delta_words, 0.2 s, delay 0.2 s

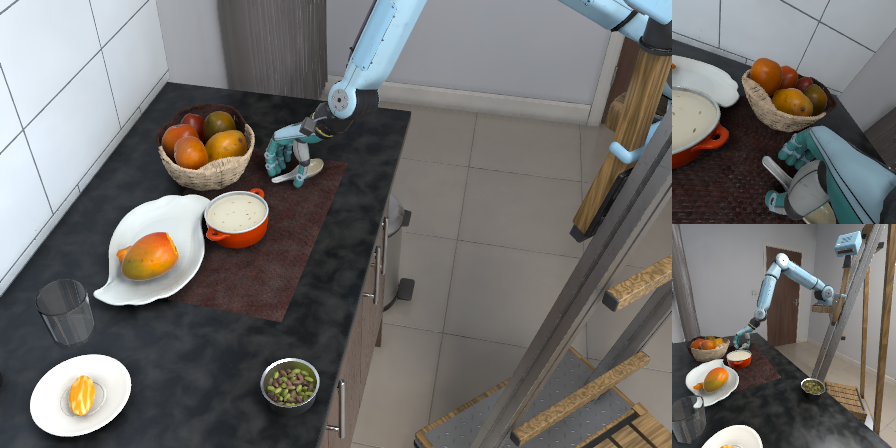R -110 923 1183, -18 97 -17, -82 -5 57, 45, tips 15 16 125, 21 76 126, 4 75 125, -12 76 122, -27 76 109. Camera 953, 0 67 74, 100 1 0

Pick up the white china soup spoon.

R left 1 down 3 tipaway 0 close 15t500507500i500491500m500492500r500492500l500491500
